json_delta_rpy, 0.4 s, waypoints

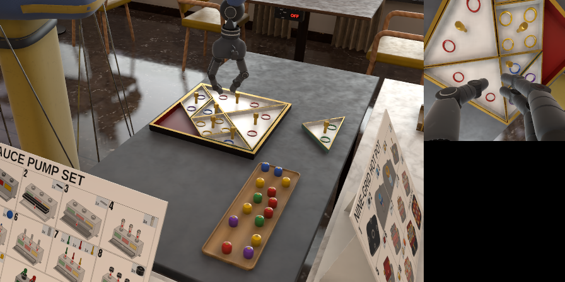R 587 -133 99, -3 0 -100, -98 -18 3, 23, tips 0 -24 177, 15 22 178, -15 22 178. Base. Camera 589 -1496 737, -3 85 -53, 100 5 2

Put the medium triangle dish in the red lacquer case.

{"arm": {"position": {"x": 157.5, "y": -55.9, "z": -0.5}, "rotation": {"roll": -0.2, "pitch": -1.3, "yaw": 18.3}, "thumb": {"thumb_x": 0.0, "thumb_y": -0.1, "thumb_z": 0.0}, "index": {"index_x": 0.0, "index_y": 0.1, "index_z": -0.1}, "middle": {"middle_x": 0.0, "middle_y": 0.1, "middle_z": -0.1}}}
